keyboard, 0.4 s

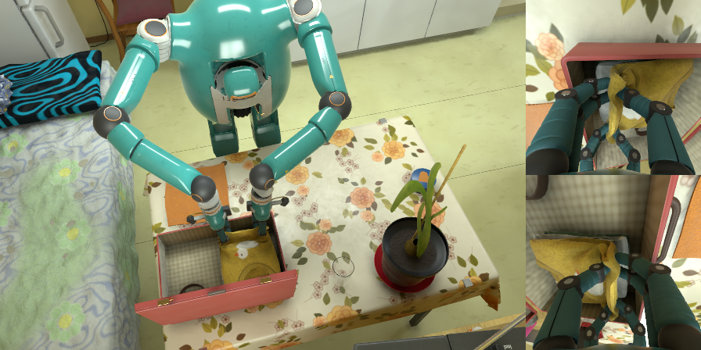R -179 1206 569, 15 98 -13, -19 16 97, 1, tips 0 -9 145, 12 9 145, -12 9 146. L -72 1205 588, -8 98 -19, 17 -17 -97, 3, tips 0 11 144, 12 -10 145, -12 -7 146. Base. Camera 1290, -4 84 55, 100 5 0

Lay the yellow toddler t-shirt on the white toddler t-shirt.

R> f1 i4 j1 z26 thumb 0 -41 16 index 0 31 10 middle 0 34 11 L> d1 f2 s1 i4 j1 z25 thumb 0 37 15 index 0 -29 10 middle 0 -35 11
